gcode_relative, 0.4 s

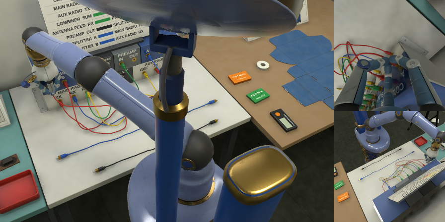R 627 263 131, 8 -1 -100, 100 -1 8, 4, tips 0 -9 144, 10 2 145, -11 3 145. Base. Camera -390 350 1024, 59 -34 -73, -49 -87 2

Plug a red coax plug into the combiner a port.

G91 G1 X7.1 Y-0.6 Z4.6 A0.0 B-7.2 C0.5 S0.5
M100 (thumb) 0.0 -1.9 1.0
M100 (index) 2.1 2.1 2.0
M100 (middle) -1.9 0.9 2.0
